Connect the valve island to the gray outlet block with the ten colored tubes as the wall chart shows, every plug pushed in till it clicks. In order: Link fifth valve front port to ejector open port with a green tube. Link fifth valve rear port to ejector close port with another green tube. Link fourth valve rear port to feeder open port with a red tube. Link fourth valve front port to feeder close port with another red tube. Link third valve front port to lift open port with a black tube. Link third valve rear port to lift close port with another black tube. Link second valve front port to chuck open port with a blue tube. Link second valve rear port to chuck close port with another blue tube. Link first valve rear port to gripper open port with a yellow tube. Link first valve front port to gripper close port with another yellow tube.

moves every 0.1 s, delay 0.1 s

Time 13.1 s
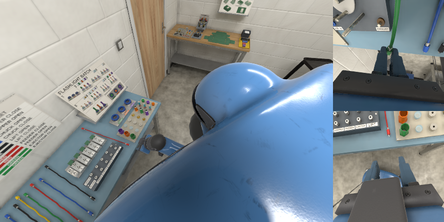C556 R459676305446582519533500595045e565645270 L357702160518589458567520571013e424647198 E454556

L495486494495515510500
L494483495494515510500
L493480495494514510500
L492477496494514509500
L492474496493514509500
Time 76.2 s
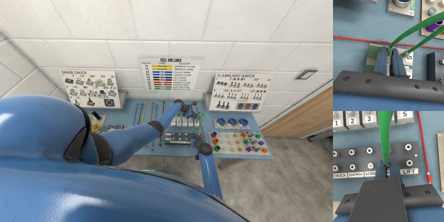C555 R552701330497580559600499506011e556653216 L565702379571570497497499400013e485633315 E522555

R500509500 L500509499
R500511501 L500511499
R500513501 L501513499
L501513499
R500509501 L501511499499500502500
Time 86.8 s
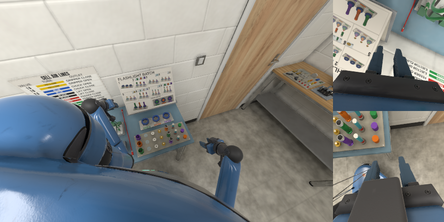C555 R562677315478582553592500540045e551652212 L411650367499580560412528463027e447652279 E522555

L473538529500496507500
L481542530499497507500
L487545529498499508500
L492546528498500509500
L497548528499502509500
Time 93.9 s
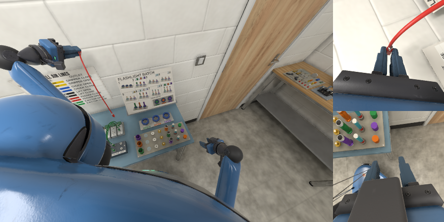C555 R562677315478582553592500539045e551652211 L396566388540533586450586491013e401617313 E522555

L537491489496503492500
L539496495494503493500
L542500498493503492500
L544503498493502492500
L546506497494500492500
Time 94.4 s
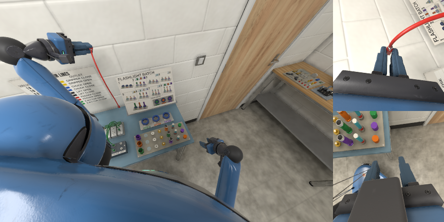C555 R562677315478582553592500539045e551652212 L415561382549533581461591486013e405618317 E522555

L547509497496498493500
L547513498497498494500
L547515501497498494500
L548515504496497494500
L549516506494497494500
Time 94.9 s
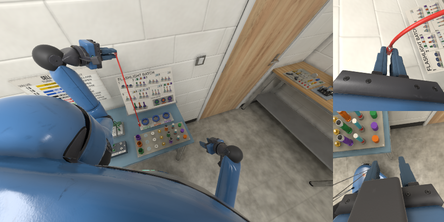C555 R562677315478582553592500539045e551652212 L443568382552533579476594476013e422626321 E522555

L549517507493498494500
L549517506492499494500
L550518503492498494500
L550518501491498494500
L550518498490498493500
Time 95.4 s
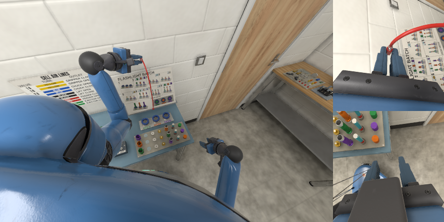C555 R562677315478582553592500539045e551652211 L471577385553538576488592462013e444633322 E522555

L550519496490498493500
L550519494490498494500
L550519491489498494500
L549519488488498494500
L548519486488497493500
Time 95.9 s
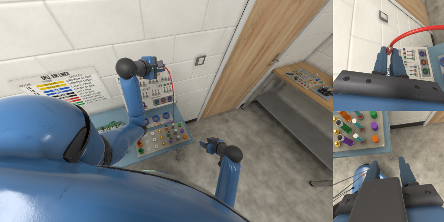C555 R562677315478582553592500539045e551652211 L499588383555546570501583445013e463637317 E522555

L547520484489497493500
L546521481489498493500
L543522478489498493500
L540523476490498492500
L534521477492499492500
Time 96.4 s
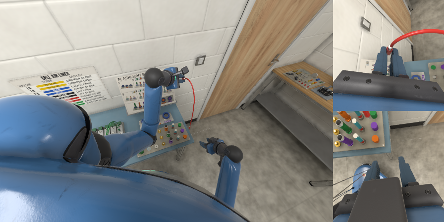C555 R562677315478582553592500539045e551652211 L525600373557553562515568428013e476641306 E522555

L528518479493499494500
L523515482493499496500
L521513484493499497500
L519512485494499497500
L517512485495499496500
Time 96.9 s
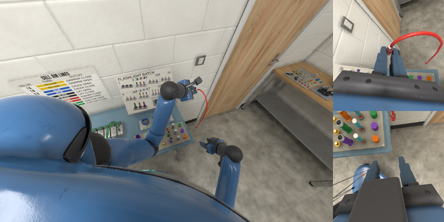C555 R562677315478582553592500539045e551652212 L541610362561556556523555420013e479645296 E522555

L513513484496500495500
L508513485497501494500
L504507491498501496500
hold
hold
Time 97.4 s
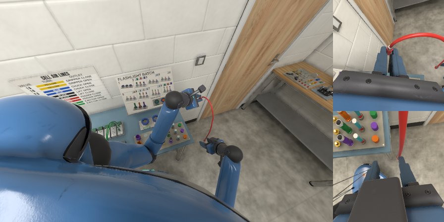C555 R562677315478582553592500539045e551652212 L547616355566554552528547416013e476648289 E522555

hold
hold
hold
L499500499
hold
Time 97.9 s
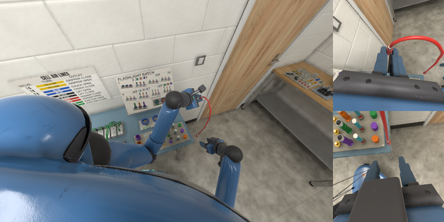C555 R562677315478582553592500539045e551652211 L547616355566554552527547416013e476648288 E522555

hold
hold
hold
hold
B499502500
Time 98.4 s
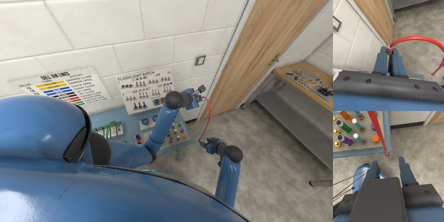C555 R562677315478582553592500539045e551652211 L547616355566554552527547416013e476648288 E522555

B496505500
B494508500
B491511500
B489515500
B487518500
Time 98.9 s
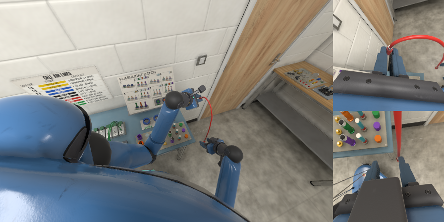C555 R562677315477582553592500540045e550652211 L547617355566555552527547416013e476648288 E522555

B485520500
B483522500
B481526501
B479528501
B478530500
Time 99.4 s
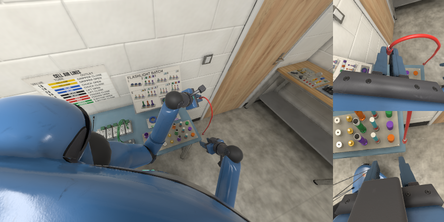C555 R562677315477582553592500539045e550652211 L547617355566555552527547416013e475648288 E522555

B476532500
B474535500
B473537500
B472538500
B471539501
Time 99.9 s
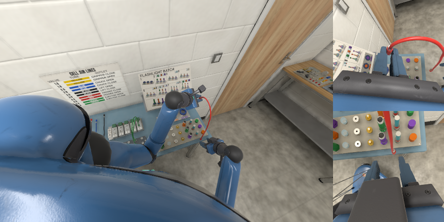C555 R562677315477582553592500539045e548652211 L547616355566554552527547416013e473648288 E522555

B470541501
B469542500
B468542500
B468543501
B468543501
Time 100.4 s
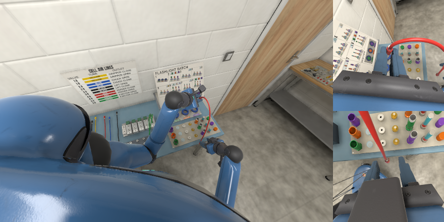C555 R562677315478582553592500539045e551652211 L547616355566554552527547416013e476648288 E522555

B468543500
B468543500
B468543500
B469542501
B470541501
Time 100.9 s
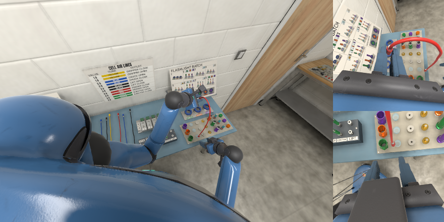C555 R562677315478582553592500539045e551652211 L547616355566554552527547416013e476648288 E522555

B470540500
B471540500
B472538500
B473536500
B474534501
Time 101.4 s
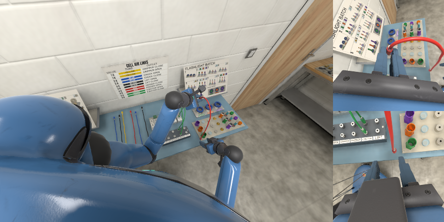C555 R562677315478582553592499539045e551652212 L547616355566554552527547416013e476648288 E522555

B476532501
B478530500
B480527500
B482525500
B484522500
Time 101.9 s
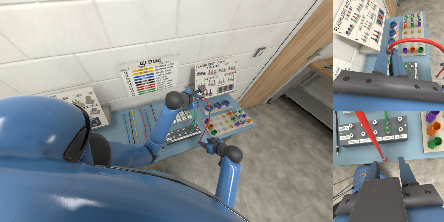C555 R562677315478582553592499539045e552652212 L547616355566554552527547416013e477648289 E522555

B485519500
B487516501
B490514500
B493511500
B495508500
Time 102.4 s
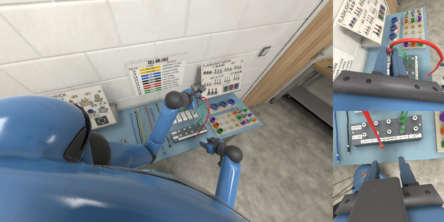C555 R562677315478582553592499539045e551652211 L547616355566554552527547416013e476648288 E522555

B497504500
hold
hold
hold
hold
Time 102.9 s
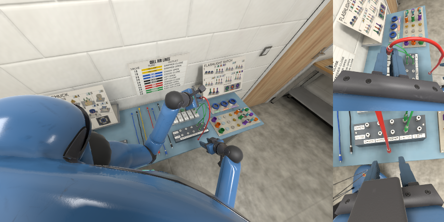C555 R562677315478582553592500539045e551652211 L547616355566554552527547416013e476648288 E522555

hold
hold
hold
hold
hold
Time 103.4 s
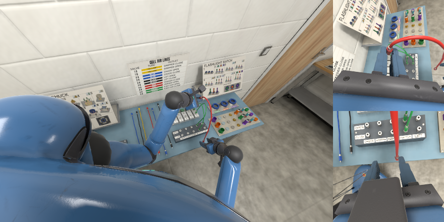C555 R562677315478582553592500539045e551652211 L547616355566554552527547416013e477648288 E522555

hold
hold
hold
hold
hold
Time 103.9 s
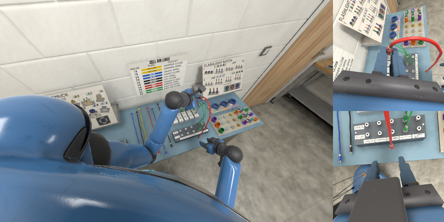C555 R562677315478582553592500539045e551652211 L547616355566554552527547416013e476648288 E522555

hold
hold
hold
hold
hold
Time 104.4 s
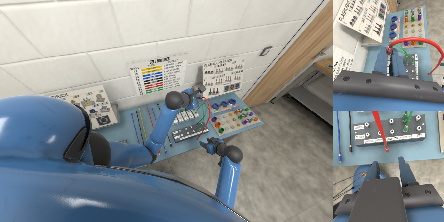C555 R562677315478582553592500539045e551652211 L547616355566554552527547416013e476648288 E522555

hold
hold
hold
hold
hold
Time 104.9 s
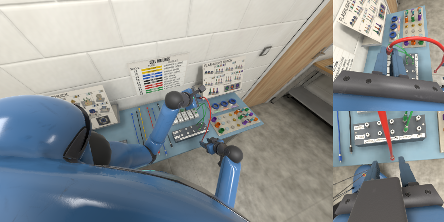C555 R562677315478582553592500539045e551652211 L547616355566554552527547416013e476648288 E522555

hold
hold
hold
hold
hold
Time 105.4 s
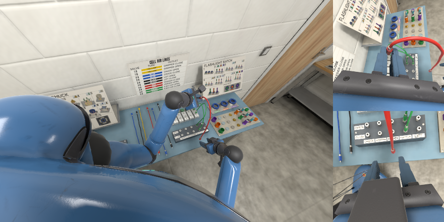C555 R562677315478582553592500539045e551652211 L547616355566554552527547416013e476648288 E522555

hold
hold
hold
hold
hold
hold
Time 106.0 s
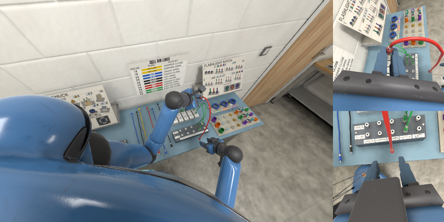C555 R562677315478582553592500539045e551652211 L547616355566554552527547416013e476648288 E522555

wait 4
R500511509
R501523519
R499528522
R497527520500501500500
R496520514
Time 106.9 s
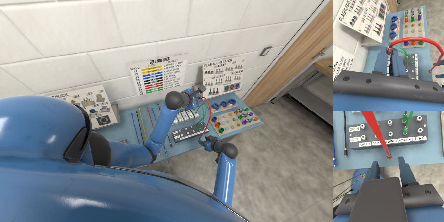C555 R562685322477582553592500540045e553653216 L547616355566554552527547416013e476648288 E522555

R497512508500500500460
R498507503500500500460
R499503501500500500460
R499500501500500500460
hold
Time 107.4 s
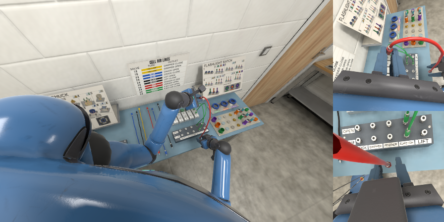C555 R561692326478582553592500539025e554653218 L547616355566554552527547416013e476648288 E522555

hold
hold
hold
hold
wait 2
R499500504 L498511507498500500500
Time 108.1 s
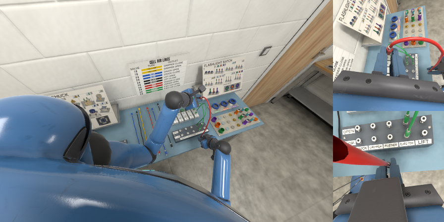C555 R561692327478582553592500539011e554653219 L547616355566554552527547416013e476648288 E522555

R498500508 L497523514495500499500
R498501511 L496533520493501498500
R497501512 L494539523492501498500
R496500514501500500500 L493542525492500498500
R496500515 L493543525492499497500
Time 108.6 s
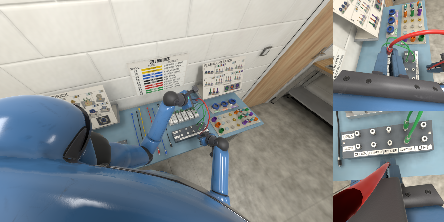C555 R559692332478582553592500539011e555653222 L545633365568558545527536411013e471649287 E522555

R497501516 L492544524491499497500
R496501518 L492543523491500497500
R495501519501500501500 L494543524492500497500
R495501519 L494544524492500497500
R495500519 L493545522492500497500
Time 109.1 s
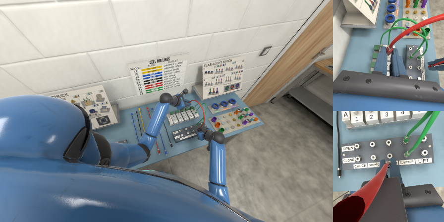C555 R557693341477581554592500539011e557653231 L542655377571561536529521407013e468649290 E522555

R495500518 L492545521492499498500
R495502516 L492545520492498498500
R495504514 L493544519492498498500
R495504512 L500543516493499498500
R496504511 L509541514496499498500
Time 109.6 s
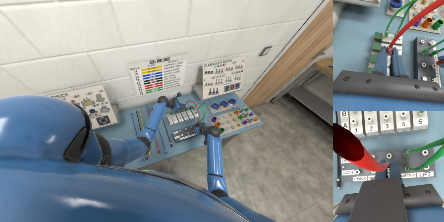C555 R555694350477581554592500539011e558652239 L538680389573562527532504405013e467647298 E522555

R497505509 L513536510498500499500
R497503508 L513528506
R498501504 L508514502
R499500500 L502503500
hold
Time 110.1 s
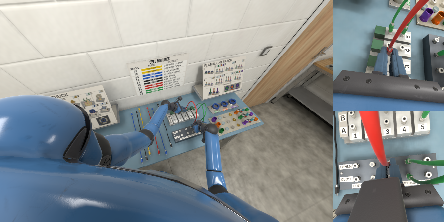C555 R553697355477581554592500539011e557651243 L543698394575562525532499405013e471642307 E522555

hold
hold
hold
R501500500
hold
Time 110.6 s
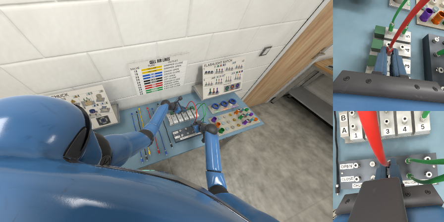C555 R553696355477581554592500539011e558652243 L543697394575562525532499405013e471642307 E522555

hold
hold
R499502501 L503500500
R499504503501499500500 L508501502
R499505504 L514503504
R499506503 L518504506
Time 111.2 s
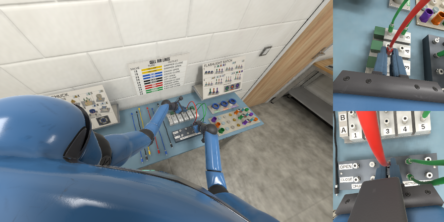C555 R553697355477581555592500540011e558651244 L545698394575562525532499405013e473641308 E522555

R499505501 L515505504500499499500
R499503500 L509505502
L504504501
R500501499 L501502500
R500503500 L500504500
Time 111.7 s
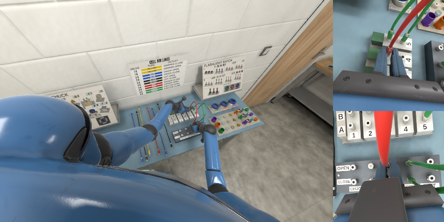C555 R552700356476580555592500540011e558651244 L551700396575561525533499405013e476637313 E522555

R500505500 L500506500
R500507501 L500507500
R500509500 L500509499
R500511500 L500511499
R500513501 L500513500
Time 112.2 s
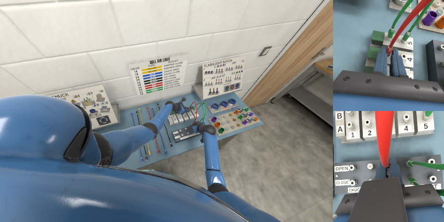C555 R552702357477580556592499540011e558651246 L551703397576560526533499406013e478636315 E522555

R500513501 L500513500
hold
hold
hold
R500504500499500500500 L500504499499500501500
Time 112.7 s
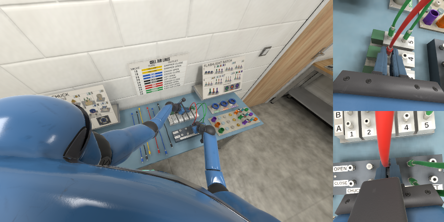C555 R552703358476579556592499540011e558651246 L551704398576560526533499406013e478635317 E522555

R500499499500500500500 L500499499500500500500
R500498499 L500498499
hold
hold
R500499500
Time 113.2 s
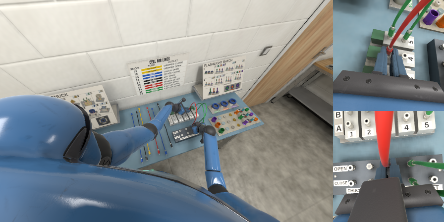C555 R552702356476580556592499540011e558651244 L551704396576560526533499406013e477636313 E522555

R500500500500500500515 L500500499500500499514
hold
hold
hold
R500499499 L499499500
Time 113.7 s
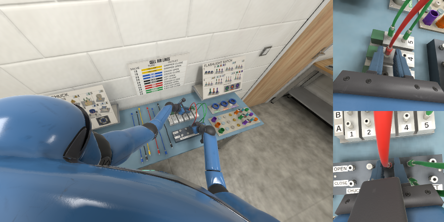C555 R552703356477580556592499540026e558651244 L551704396576559526533499406027e477636314 E522555

R502493495 L493494498
R504486490 L486489495
R506479484 L480485492
R505476480500499500519 L476482492501500501500
R491482474498498500500 L474485495505502505500
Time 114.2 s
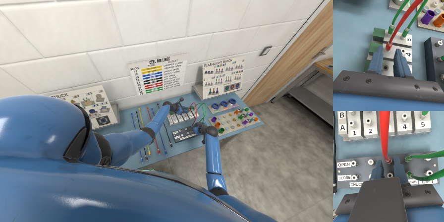C555 R554697352477580556592499540026e557652240 L546699394576559526533499406027e473641308 E522555

R476490467496498499500 L475491498510505508500
R468497463496497498500 L478497502513506510500
R466500462496496498500 L481501504514506511500
R469501460496497498500 L483501505514506511500
R476500459496497497500 L483501505513506511500
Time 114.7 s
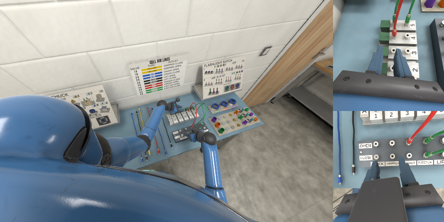C555 R544692336476583551590499544045e556653226 L534695394570564531525518405027e467646300 E522555

R497496466498499498500 L484499505513505511500
R519490477501501499500 L484499505513505512500
R535484488503503500500 L483500505513506513500
R542481495502503501500 L483499505512506512500
R542479495501503502500 L482498505512506512500
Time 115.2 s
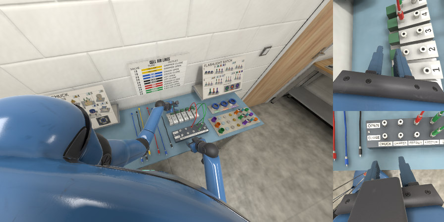C555 R542688319479585549589497545045e556652211 L524695397559570541508546412027e465647296 E522555

R540478493501503502500 L481497505512506513500
R535482495501502502500 L480496505511505513500
R529487498502501502500 L479495505511505514500
R517494500501501502500 L478495504511505514500
L478494504510505514500
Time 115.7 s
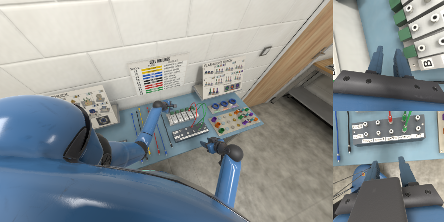C555 R565677316477582553592500540045e551652213 L512693400545572552481565426027e464649292 E522555

L477495504509505515500
R500500500500500499500 L475497505509505516500
L474499505508504516500
L473501505507504517500
L473503504506504517500
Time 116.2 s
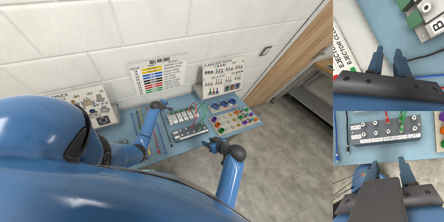C555 R566677316477582553592500540045e551653214 L499691402529573562455567441027e462650288 E522555

L472506504505504517500
L472507502503504518500
L473506500502505518500
L473504499502505518500
L473503498501505518500
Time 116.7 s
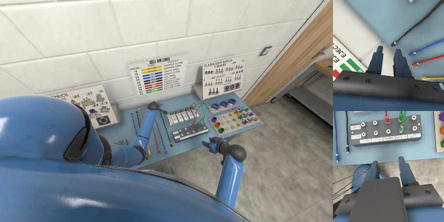C555 R566677316477582553592500540045e551653214 L483694403510575566430552452027e460651287 E522555

L474503496501505517500
L474503495500505517500
L473503497500505518500
L473503499500504518500
L473508503499504518500
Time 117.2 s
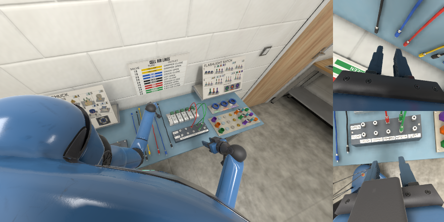C555 R566677316477582553592500540045e551653214 L468696402491574567412525461027e459651284 E522555

L472513509498504517500
L478517515499503512500
L485518517499502507500
L492511511
L498504503
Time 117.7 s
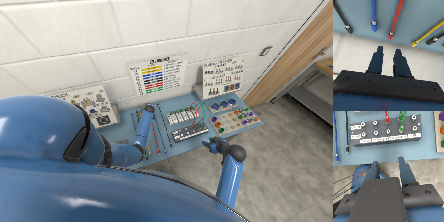C555 R566677316477582553592500540045e551653214 L456704408477571566406501466027e459650290 E522555

L501500499
hold
hold
hold
L498510507
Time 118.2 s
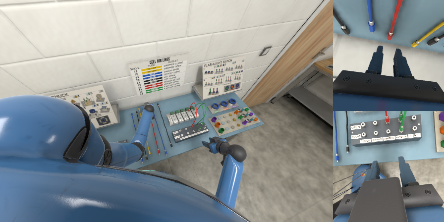C555 R566677316477582553592500540045e551653214 L455704409476571566406500466027e459650292 E522555

L496520512
L497520510
L499517504
L499512501
L499507499
